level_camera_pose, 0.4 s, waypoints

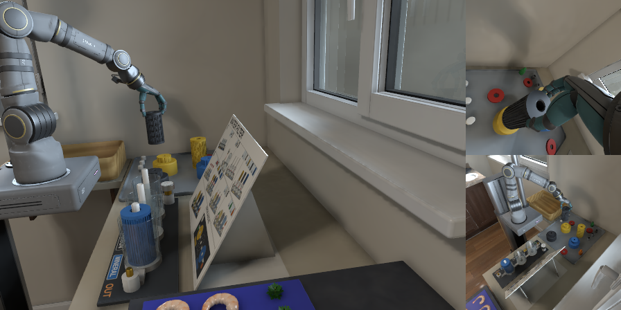R -304 209 1258, 0 100 0, 78 0 62, 53, tips 13 7 105, 18 72 105, 3 72 105. Base. Camera 449, -2 29 96, 100 5 0
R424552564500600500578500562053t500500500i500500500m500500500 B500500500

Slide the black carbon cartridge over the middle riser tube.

R429542527500600500578500562038t502528495i499481497m500490498
